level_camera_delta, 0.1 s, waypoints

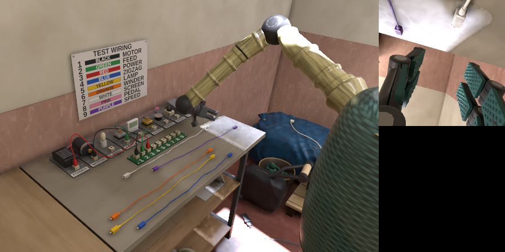R 149 684 1339, 54 50 68, -78 0 63, 55. Base. Camera 773, 4 50 87, 100 -7 0

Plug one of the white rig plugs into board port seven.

R500510500500500500500 B500500500
